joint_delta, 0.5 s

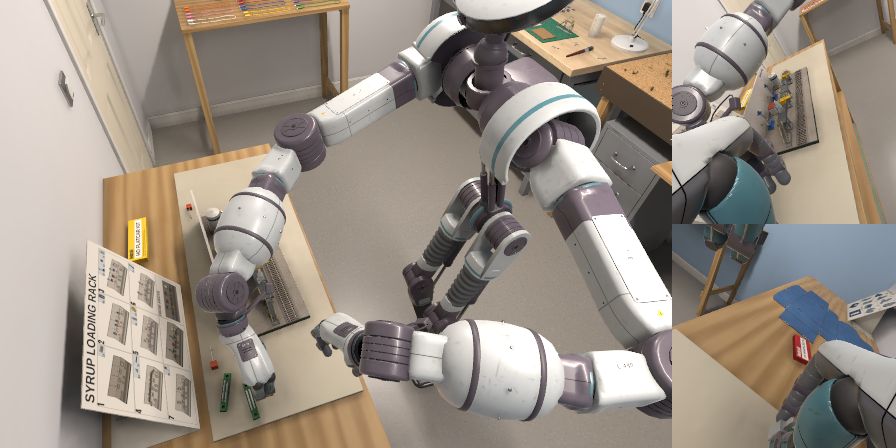R joints 89 -7 -91 49 109 -53 -53, 718 347 952, 1 4 -100, -13 99 4, 1, tips 21 42 153, 24 72 155, 8 54 85. L joints 39 79 -25 112 106 -66 -43, 541 401 1081, 0 0 -100, -42 91 0, 51, tips 22 -22 153, 30 -93 155, 6 -94 155. Torso joints 543. Base. Camera 687 808 1958, -21 -64 -74, -95 31 -1

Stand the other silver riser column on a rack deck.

R546672464739448538603499t500505498i501495499m500500500 L501499499500498499501500t500501500m500500500 B500500500
